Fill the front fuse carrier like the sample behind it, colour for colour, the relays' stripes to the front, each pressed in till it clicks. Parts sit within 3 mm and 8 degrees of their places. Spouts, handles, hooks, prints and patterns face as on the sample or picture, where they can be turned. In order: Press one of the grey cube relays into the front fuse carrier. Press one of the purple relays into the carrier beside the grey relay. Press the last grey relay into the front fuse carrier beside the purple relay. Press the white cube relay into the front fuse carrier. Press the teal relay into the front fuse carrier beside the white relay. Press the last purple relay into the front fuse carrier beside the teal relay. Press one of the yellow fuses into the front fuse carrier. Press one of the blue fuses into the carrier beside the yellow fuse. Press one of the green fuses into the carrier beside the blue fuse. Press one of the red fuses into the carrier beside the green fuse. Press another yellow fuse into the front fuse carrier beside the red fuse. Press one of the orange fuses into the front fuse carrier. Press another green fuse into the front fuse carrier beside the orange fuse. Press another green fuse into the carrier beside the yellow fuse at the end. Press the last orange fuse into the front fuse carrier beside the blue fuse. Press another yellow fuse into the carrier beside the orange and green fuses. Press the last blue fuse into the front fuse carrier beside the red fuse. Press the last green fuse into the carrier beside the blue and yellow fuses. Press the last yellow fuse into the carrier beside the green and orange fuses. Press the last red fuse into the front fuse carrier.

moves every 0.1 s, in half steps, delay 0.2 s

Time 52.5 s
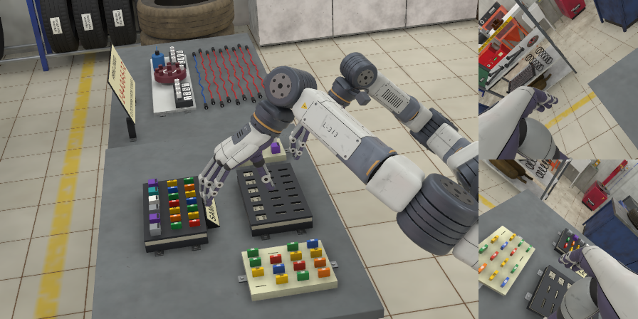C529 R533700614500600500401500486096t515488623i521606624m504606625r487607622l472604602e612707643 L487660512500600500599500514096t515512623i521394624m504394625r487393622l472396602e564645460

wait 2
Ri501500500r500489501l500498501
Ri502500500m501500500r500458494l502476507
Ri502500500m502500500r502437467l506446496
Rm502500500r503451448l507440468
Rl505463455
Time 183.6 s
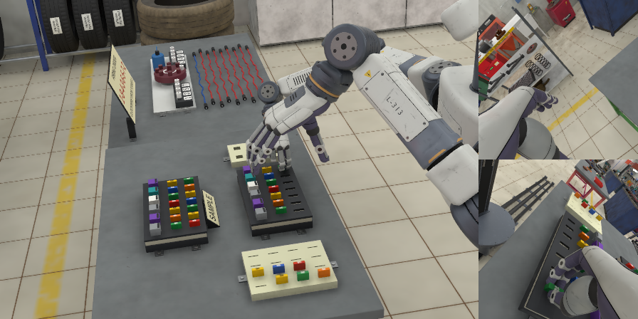C529 R512752690499600498509498400002t514538624i520555625m507556625r490543556l478541551e582679711 L511637497500600500600500503096t515512623i521394624m504394625r487393622l472396602e581638450

hold
R500518503t503521491i501488495m499490495
R503512503t499500500i495499499m500499500
R504506501t498498500i494502500m500502500
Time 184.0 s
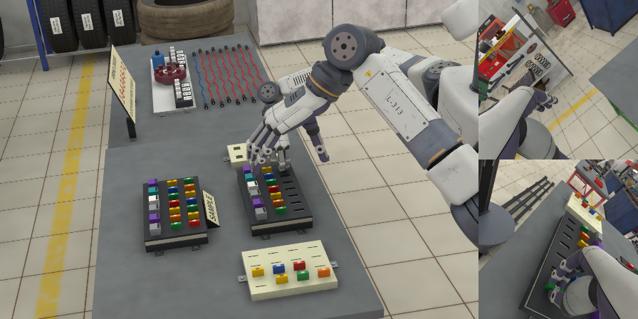C529 R512752690499600498509498400003t515538624i523556626m507557625r490543556l478541551e582679711 L510638497500600500600500503096t515512623i521394624m504394625r487393622l472396602e581639450

R501500501t499496500i495504500m500504500
R500488500t500496500i497505500m500504500
R499470499i499503500r500500501e500484503
R500456494t501498500i501502500r500500503l500499501
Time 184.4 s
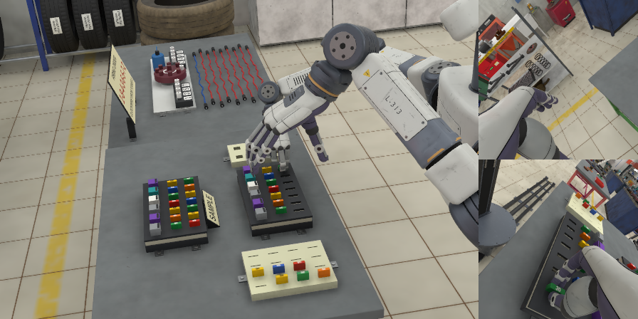C529 R513752690500600498509498400010t513534624i517559625m507560625r490543556l478541551e583679711 L510637498500600500600500503096t515512623i521394624m504394625r487393622l472396602e581639450

R501454490i504502500m500501500r500499503l501498505
R506466469r500498506l500499504
R509482435i504502500r500498505l500499503
R513496402501498499500r500500504l500500502
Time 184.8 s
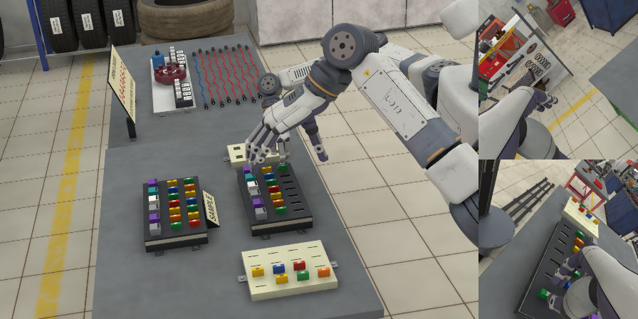C529 R513744687500600498509498400014t514532624i521561625m507562625r490541560l478540555e584676712 L510637497500600500600500503096t515512623i521394624m504394625r487393622l472396602e581638450

R517500378r500500502
R520500364500498500500r500500502l501500502
R520500359e479498493
R520500361r500500502l500500502
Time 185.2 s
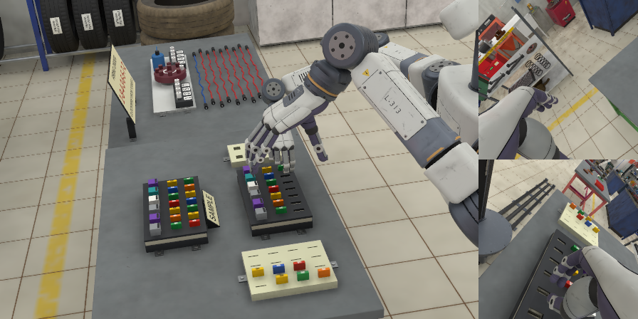C529 R516743665500600499510499401015t514532624i523562625m507562625r490541564l478540557e585676712 L510637498500600500600500503096t515512623i521394624m504394625r487393622l472396602e581638450

R519498360500498500500
R520500361
R520500359e438504469
R520500361499498501500
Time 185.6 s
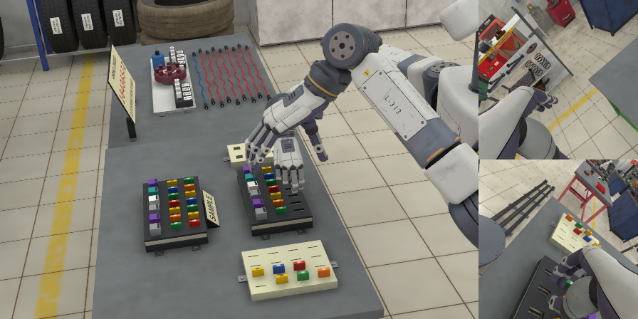C529 R520743634500600500511500401015t514532624i523562625m507562625r490541566l478539559e577677709 L510637498500600500600500503096t515512623i521394624m504394625r487393622l472396602e581638450

R520498361
R522500360500498500500
R522500360
R520500361e414502419
